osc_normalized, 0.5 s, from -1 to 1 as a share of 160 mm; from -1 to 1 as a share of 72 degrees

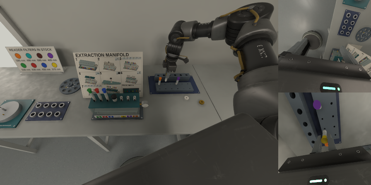R 564 -408 113, 0 0 -100, -94 34 0, 19. L 421 419 380, -1 0 -100, 92 -39 0, 110. Base. Head -21 52. Camera 121 -28 622, 57 -22 -79, -36 -93 0

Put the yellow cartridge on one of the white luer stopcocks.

[-0.125, 0.469, 0.434, 0.000, 0.000, 0.000, 0.72, 0.000, 0.000, 0.000, 0.000, 0.000, 0.000, -1.00, 0.000, 0.000, 0.000, 0.000, 0.000]
